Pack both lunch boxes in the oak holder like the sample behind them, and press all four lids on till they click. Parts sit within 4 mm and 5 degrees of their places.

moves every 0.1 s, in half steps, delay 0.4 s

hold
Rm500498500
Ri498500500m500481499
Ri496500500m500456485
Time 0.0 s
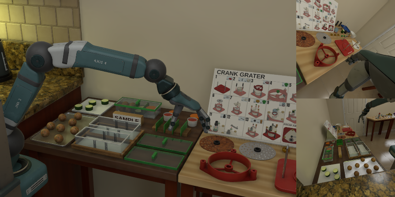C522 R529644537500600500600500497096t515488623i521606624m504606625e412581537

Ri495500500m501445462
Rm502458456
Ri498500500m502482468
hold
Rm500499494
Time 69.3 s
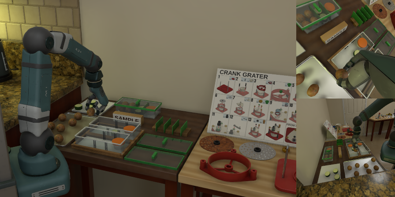C522 R434672638447580528574560471017t515524624i516568626m506545564e406573557

R519516505496556502500
R512514503496538502500
R504508500
R502502499500504500500
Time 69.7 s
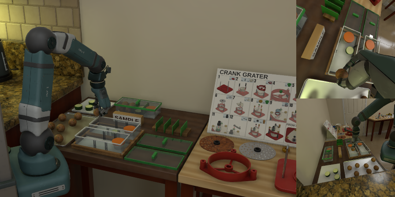C522 R441673640465579550547561436017t515525624i516568626m506545564e407574559

hold
hold
R499520498
R499538498
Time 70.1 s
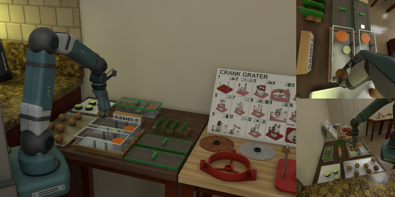C522 R443675640474580554535560428017t515525624i516568626m506545564e408574561

R500550500
R498550501
R499544503
R502532504
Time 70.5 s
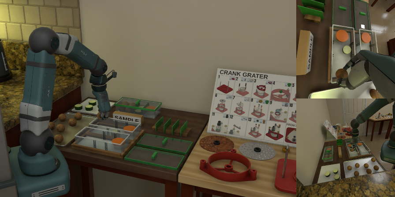C522 R443679640474580554535560428017t515525624i516568626m506545564e409575562

R503518501
hold
hold
hold
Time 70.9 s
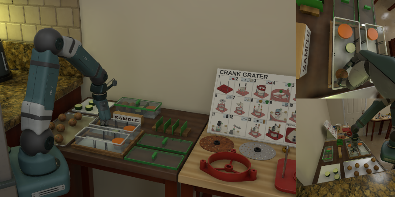C522 R443688641474580554535560428017t515525624i516568626m506545564e411576566

Rt500503499i500497499
Rt500501500i500499500
Rt500498500i500502500
Rt500496500i500504500
Rt500494500i500506500m500499502
Rm500499505
Rt500498500i500505500m500500506
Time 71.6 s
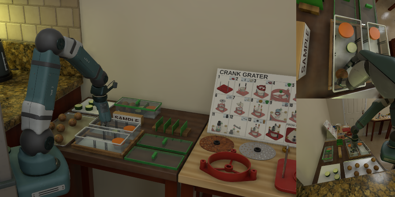C522 R443689641474580554535560428018t515524624i515569626m506545564e412577568

Rm500500506
Ri499505500m500500505
Ri499505500
R499492498i499505500m500500502
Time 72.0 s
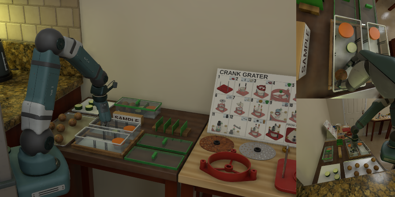C522 R443689641474580554535560428024t515519624i516572625m506544568e412577568

R501474497i499505500
R498452501500502500500i500502500
R492432506498502501500i500498500
R473432524496506502500
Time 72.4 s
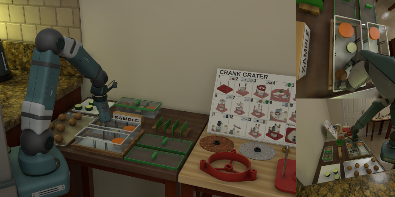C522 R443688641474580554535560428026t515519624i515575625m506544573e411577567

R450452547493512503500
R433478563488516503500
R427492570487518501500
R427498570489518500500
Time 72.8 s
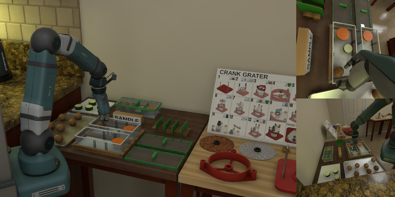C522 R440676642475580554533560427026t515519624i515576625m506544574e408575563

R427502568488518498500
R430512566488518498500
R437526561490516496500
R452538546492512497500
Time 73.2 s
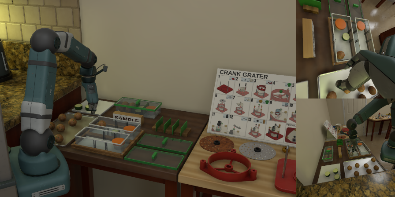C522 R428673654479584550524554419026t515519624i515575625m506544574e407577570

R474542526
R493534509500502500500
R501516502
hold
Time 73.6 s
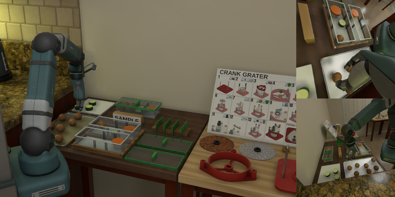C522 R413677668487588545514546413026t515519624i515575625m506544574e404583585

hold
hold
hold
R497510497t500497500i500502500
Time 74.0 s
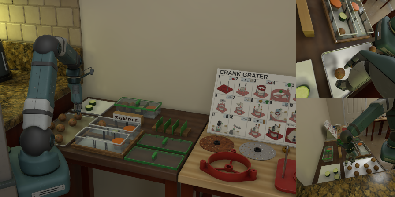C522 R411683670489589544513546412026t515519624i515575625m506544574e403587590

R494522496
R494530496500500500500t500498500
R498530496
R499528498
R499524498
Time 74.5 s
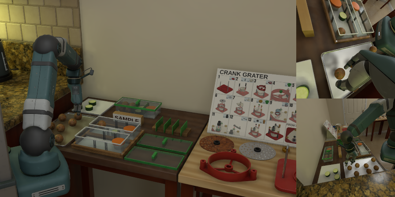C522 R411684670489589544513546412027t515518624i515576625m506544574e403587590

R499514498
hold
hold
Rt500506500i500496501
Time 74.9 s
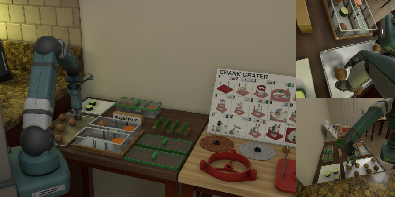C522 R410691669489589544513546412029t515517624i515577625m506544574e403589593

hold
Ri500495500
Rt500505500i500493500
Rt500499500i500493500
Rt500502499i500497499
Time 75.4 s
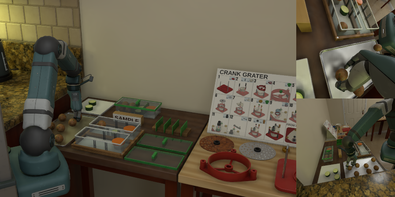C522 R410691669489589544513546412027t515518624i515576625m506544574e403589593

Rt501506498i501495498m500500498
Rt501509498m500500497
Ri501494499m500500497
Rm500500497
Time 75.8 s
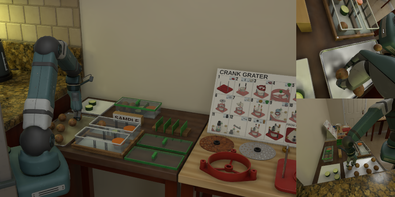C522 R410691669489589544513546412021t515520625i515570626m506544574e403589593

Rt500506500m500500497
Rm500500497
Rm500500497
hold
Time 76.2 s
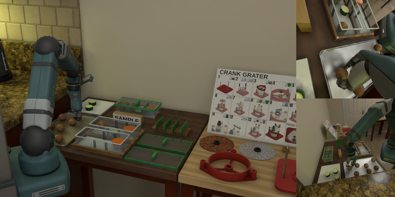C522 R410691669489589544513546412019t515523624i515570625m506544571e403589593

R500496500t500506499i500494499m500500497
R500480500
R502460499
R505434496501494502500t501507499i501493499
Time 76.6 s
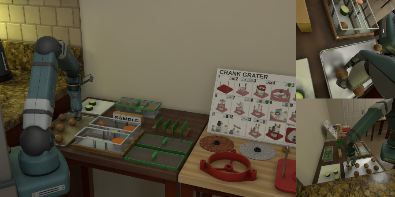C522 R410691669489589545513546412018t515523624i515570625m506544568e403589593

R511418489502486504500
R526428474505464507500
R540454461507442510500
R548476454507432512500
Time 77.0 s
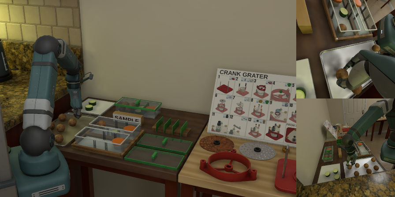C522 R410687669489589545513546412018t515524624i515569625m507544565e402588591

R548490454509430511500
R545496453510428509500
R544500455509428507500
R544500455509428507500
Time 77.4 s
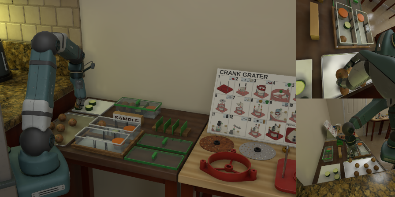C522 R415673664473586543532550419017t515524625i515569625m507544565e404582581

R544500455509428505500
R542502456508428503500
R540502457507428501500
R540506457507428501500
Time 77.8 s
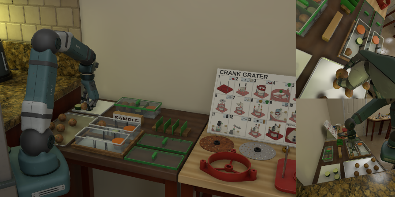C522 R424672654449581528563557448017t515524625i515569625m507544565e407578572

R539508460508430499500
R532514467506444500500
R520518476504460498500
R510514487502480499500
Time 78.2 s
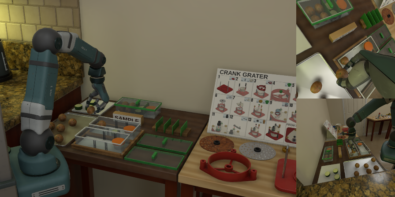C522 R434672642439579499579561495017t516524625i515569625m507544565e410576566

hold
hold
R500500500500500500500
R500502500
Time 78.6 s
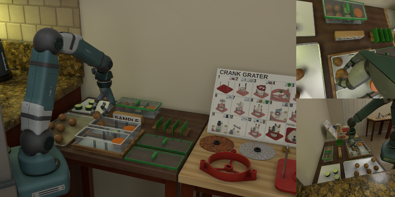C522 R440675635443580481576560525017t516524625i515569625m507544565e411576565

R500518500
R501538502
R500550500
R499550498500498500500
R498542496
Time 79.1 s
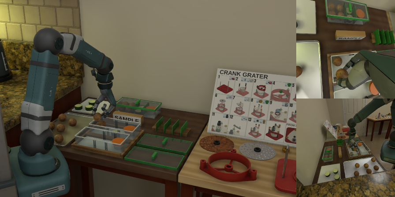C522 R440676635443580480575560527017t516524625i515568625m507544565e411576565

R499532498t500506499m500501500
R499518498
hold
hold
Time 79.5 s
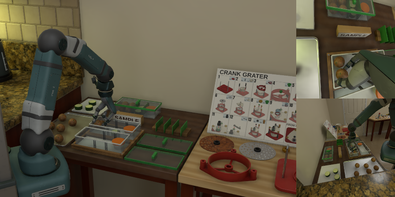C522 R440687634443580479575560528017t516525625i515568625m507544565e414578570

hold
Rt500503499i501497499
Rt501500500i500499500
Rt500498500i500502500
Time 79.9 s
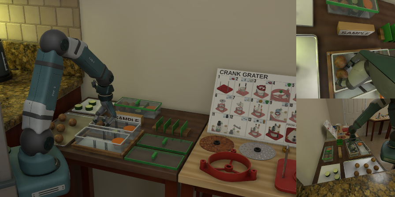C522 R440689634444580479575560528017t515525625i515568625m507545565e415578571

Rt500496500i500504500
Rt500494500i500506500m500499502
Rt500496500m500499505
Ri500505500m500499507
Ri500505500m500500506
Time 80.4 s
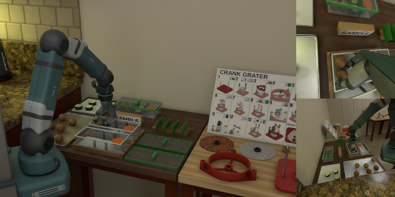C522 R440689634444580479575560528019t516523625i515570626m507545565e415578571

R500492500m500500504
R503474501i499505501m500500503
R498450505500496500500
R489428509502490499500i500499500
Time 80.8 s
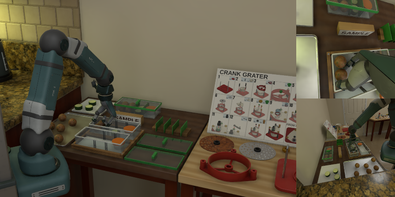C522 R440689634444580479575560528024t515519625i516572625m507544570e414578570

R470432521504474498500i500497500
R448454535507452495500
R431478547508438494500
R423490548508432494500
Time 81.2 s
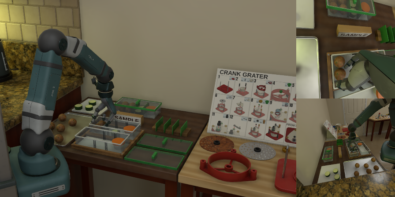C522 R440684635444580479575560528027t515518625i515578626m507544574e413577568

R423498548510432493500
R421504549510434493500
R422514546510436493500
R426526542510440492500
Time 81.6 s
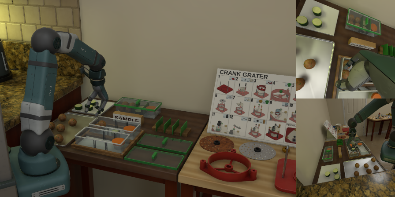C522 R430673641454583467564556553026t515518625i515575626m507544574e408576566

R442538533508452494500
R463542520505472496500
R482536510502488499500
R493518503
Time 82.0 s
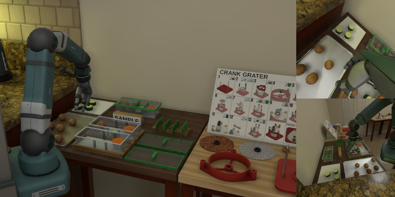C522 R415674650478587456533549580026t515518625i515575626m507544574e404577570

hold
hold
hold
R497512497t500498500i500502500
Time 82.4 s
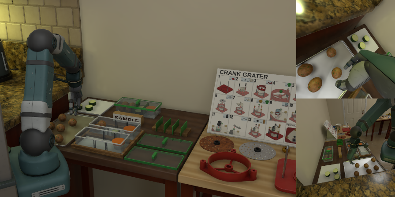C522 R408682655492589455514546588026t515518625i515575626m507544574e403579576

R496524495
R496530495
R497530497
R497528499
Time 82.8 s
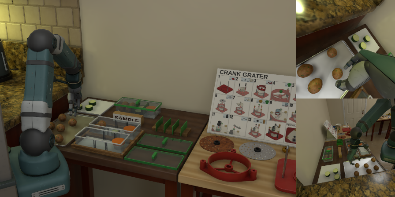C522 R407683655492589455514546588026t515518625i515575626m507544574e403579576

R500522500
R500512500
hold
Ri500501500
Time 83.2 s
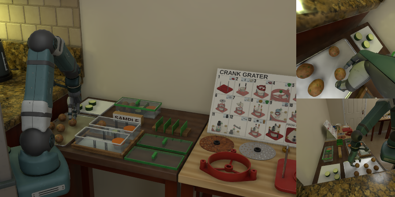C522 R406689654492589455514546588028t515517625i515577626m507544574e403580579

hold
Rt500506500i500494500
hold
Ri500494500
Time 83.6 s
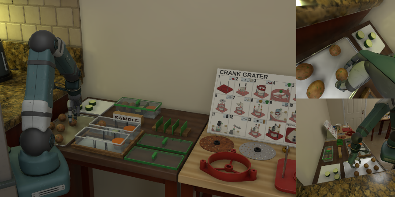C522 R406691654492589455514546588028t515516625i515576626m507544574e403581580

Rt500505500i500493500
R502500499t500502499i501496499
Rt500506498i501493498m500500497
Rt500507498
Rt500508499i500493499m500500497
Rm500500497
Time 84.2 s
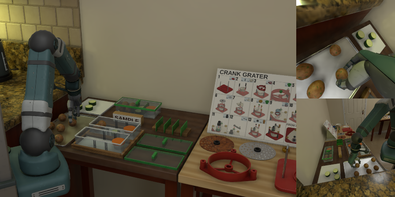C522 R406691654492589455514546588020t515521625i515570626m507544574e403581580

Rm500500497
Rm500500497
hold
R500496500m500500497
